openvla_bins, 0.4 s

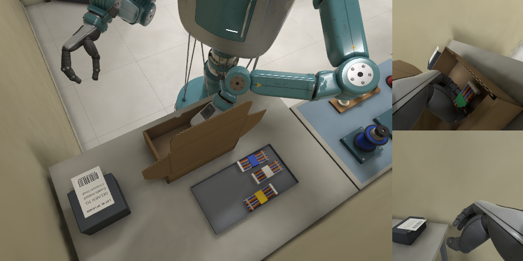R -303 -147 694, 16 95 28, -91 25 -34, 28, tips 15 25 124, 21 68 125, 4 69 125. L 23 21 801, 5 62 78, 86 -42 28, 31, tips 15 -25 124, 20 -70 125, 4 -71 125. Base. Camera 742, 7 -46 -88

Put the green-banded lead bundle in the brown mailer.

128 128 128 128 128 128 76 128 128 128 128 128 128 128 128 128 128 129 131 128 128 128 90 127 142 131 128 119 130 128 122 129 128 128 128
